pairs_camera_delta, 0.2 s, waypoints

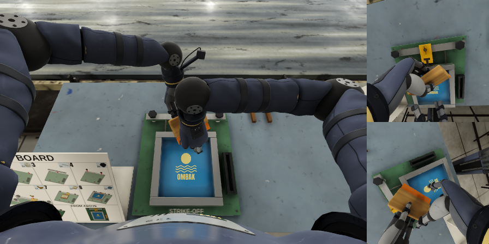R 19 23 569, -27 -7 96, 39 90 17, 96, tips 15 -12 123, 24 106 124, 6 106 126, -10 40 66, -21 39 59. L 23 -18 631, 41 90 17, 29 4 -96, 22, tips 16 -29 124, 21 -66 125, 5 -66 125, -12 -66 121, -28 -65 109. Base. Head 2 60. Camera 704, 0 -50 -87

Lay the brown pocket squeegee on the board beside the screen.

R: position x=+4 y=+1 z=-13 rotation rx=-0.1 ry=+0.1 rz=+0.0 thumb thumb_x=+1 thumb_y=+0 thumb_z=+0 index index_x=+0 index_y=+0 index_z=+0 middle middle_x=+0 middle_y=+0 middle_z=+0 little little_x=+1 little_y=+0 little_z=+0 | L: position x=+0 y=+0 z=+0 grip=-14 thumb thumb_x=+1 thumb_y=-30 thumb_z=-12 index index_x=-1 index_y=+18 index_z=-6 middle middle_x=+0 middle_y=+9 middle_z=-3 ring ring_x=+0 ring_y=+5 ring_z=-1 little little_x=+0 little_y=+1 little_z=+0 | base forward=+0 left=+0 turn_left=+0.0 | head pan=-0.2 tilt=-0.1
